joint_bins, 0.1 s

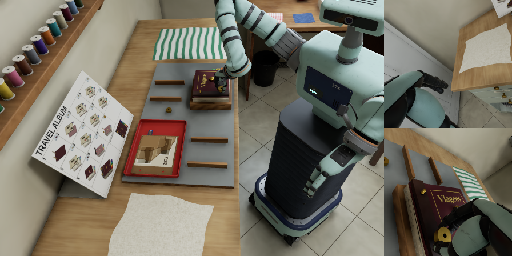R joints 135 82 -123 137 -126 124 -59, 346 -320 1023, 0 0 -100, -9 -100 0, 18, tips 12 23 104, 21 52 106, 5 54 105. L joints 104 83 -56 107 123 -109 85, 497 260 1205, 0 0 -100, -100 0 0, 81, tips 13 10 103, 18 -89 104, 3 -90 105. Torso joints 223. Base. Camera 903 391 1798, -32 -58 -75, -82 56 -8

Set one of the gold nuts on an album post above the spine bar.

128 128 128 128 128 128 129 9 128 128 128 128 128 128 128 128 128 128 128 128 128 128 128 128 255 128 128 128 128 128 128 128 128 128 128 128 128 128
